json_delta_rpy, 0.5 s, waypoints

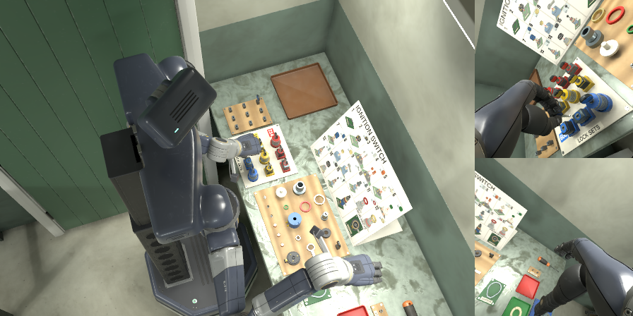R 381 -446 445, 0 0 -100, 100 0 0, 96, tips 15 -12 123, 21 106 124, 4 106 125, -13 107 122, -28 104 102. L 278 134 106, 3 35 -94, -100 2 -3, 1, tips 15 -39 124, 23 -56 125, 6 -55 125, -10 -42 56, -22 -42 51. Base. Camera 23 -690 1838, 11 42 -90, 96 -29 -2

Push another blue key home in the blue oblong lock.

{"right": {"position": {"x": 0.0, "y": 0.1, "z": 0.0}, "rotation": {"roll": -0.1, "pitch": 0.0, "yaw": 0.0}}, "left": {"position": {"x": -1.8, "y": -7.4, "z": -18.8}, "rotation": {"roll": 0.3, "pitch": 0.7, "yaw": -2.0}, "grip": 0.00, "thumb": {"thumb_x": 0.7, "thumb_y": -11.4, "thumb_z": -4.1}, "index": {"index_x": -1.1, "index_y": 5.9, "index_z": -2.0}, "middle": {"middle_x": -0.5, "middle_y": 5.5, "middle_z": -2.4}, "ring": {"ring_x": -0.5, "ring_y": 0.5, "ring_z": 0.5}, "little": {"little_x": 0.7, "little_y": 0.9, "little_z": 0.7}}, "base": {"forward": 0.0, "left": -0.1, "turn_left": 0.0}}
